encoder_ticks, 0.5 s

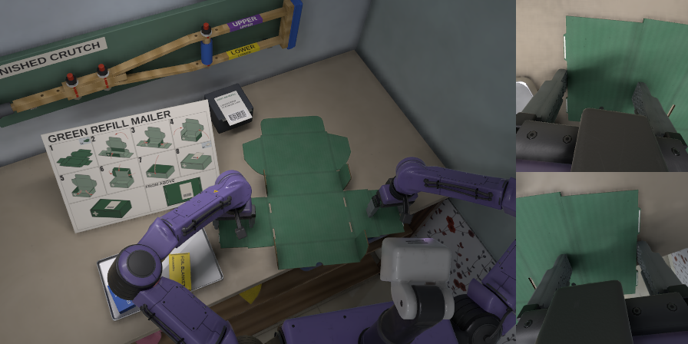R joints 137 49 32 115 -50 -70 66, 462 -248 814, 3 4 -100, 0 -100 -4, 87. L joints 118 47 54 108 -53 -80 69, 489 197 815, 3 -4 -100, -12 -99 4, 87. Torso joints 625. Base. Camera -110 333 2110, 50 -15 -85, -19 -98 7
3602,2602,2413,3361,1475,1256,2794,87,3393,2584,2660,3282,1444,1137,2828,87,625,0,0,2048

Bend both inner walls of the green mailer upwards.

3684,2676,2362,3476,1254,1370,2958,86,3429,2669,2651,3402,1245,1253,2964,86,624,0,0,2048
